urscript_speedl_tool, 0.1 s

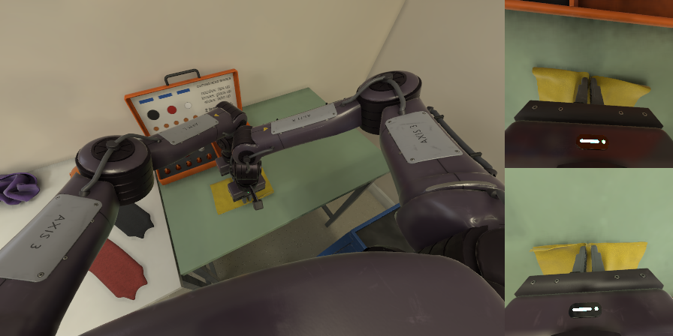R -20 625 309, -3 100 5, -90 -1 -45, 9. L -63 625 396, 2 100 -5, 90 0 44, 5. Base. Head -16 54. Camera 640, 0 82 58, 100 0 0

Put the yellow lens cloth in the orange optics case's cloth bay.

speedl(in_tool([-0.005, 0.001, -0.041, 0.00, 0.00, 0.00]), a=5) # right
rq_move(244) # right
speedl(in_tool([0.003, 0.003, -0.039, 0.00, 0.00, 0.00]), a=5) # left
rq_move(242) # left
set_base([0.000, 0.000, 0.00])
set_head([0.00, 0.00])
